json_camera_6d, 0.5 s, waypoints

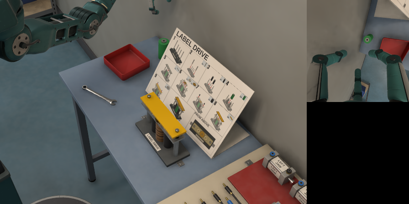R 22 -396 1680, 27 44 86, -93 35 11, 63, tips 0 -40 152, 34 20 153, -34 20 153. Base. Camera 1263, 1 -68 -74
{"arm": {"position": [0.022, -0.396, 1.680], "rotation": [0.257, 0.826, -0.501, -0.929, 0.354, 0.107], "gripper": 0.063, "thumb": [0.000, -0.040, 0.152], "index": [0.034, 0.020, 0.153], "middle": [-0.034, 0.020, 0.153]}, "base": [0.000, 0.000, 0.000]}

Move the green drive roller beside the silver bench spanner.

{"arm": {"position": [0.021, -0.311, 1.772], "rotation": [0.257, 0.826, -0.501, -0.929, 0.354, 0.107], "gripper": 0.063, "thumb": [0.000, -0.041, 0.153], "index": [0.035, 0.020, 0.153], "middle": [-0.035, 0.020, 0.153]}, "base": [0.000, 0.000, 0.000]}
